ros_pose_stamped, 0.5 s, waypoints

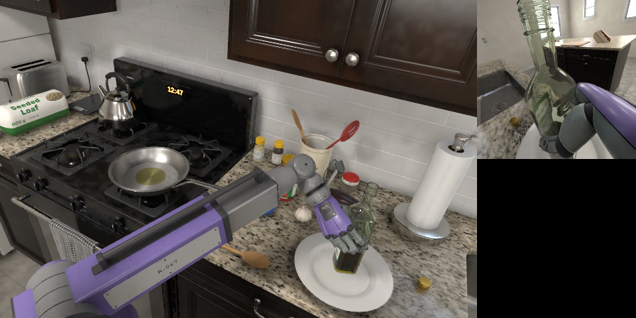R 93 -688 1063, -16 -70 -69, -97 24 -3, 54, tips 16 11 123, 20 81 123, 3 80 123, -12 80 119, -28 72 108. Camera -406 -184 1683, 80 -26 -55, -27 -96 6
pose: {position: {x: 0.0931, y: -0.6882, z: 1.0627}, orientation: {x: 0.561, y: -0.729, z: 0.252, w: 0.301}}
gripper: {position: 0.0544}
thumb: {thumb_x: 0.0165, thumb_y: 0.0111, thumb_z: 0.1232}
index: {index_x: 0.0202, index_y: 0.0807, index_z: 0.1228}
middle: {middle_x: 0.0031, middle_y: 0.0804, middle_z: 0.1234}
ring: {ring_x: -0.0125, ring_y: 0.0797, ring_z: 0.1191}
little: {little_x: -0.0278, little_y: 0.0716, little_z: 0.1077}

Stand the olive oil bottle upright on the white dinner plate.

pose: {position: {x: 0.0950, y: -0.6872, z: 1.0637}, orientation: {x: 0.561, y: -0.729, z: 0.252, w: 0.300}}
gripper: {position: 0.0398}
thumb: {thumb_x: 0.0185, thumb_y: 0.0526, thumb_z: 0.1091}
index: {index_x: 0.0201, index_y: 0.0566, index_z: 0.1190}
middle: {middle_x: 0.0040, middle_y: 0.0615, middle_z: 0.1191}
ring: {ring_x: -0.0127, ring_y: 0.0758, ring_z: 0.1194}
little: {little_x: -0.0268, little_y: 0.0705, little_z: 0.1077}
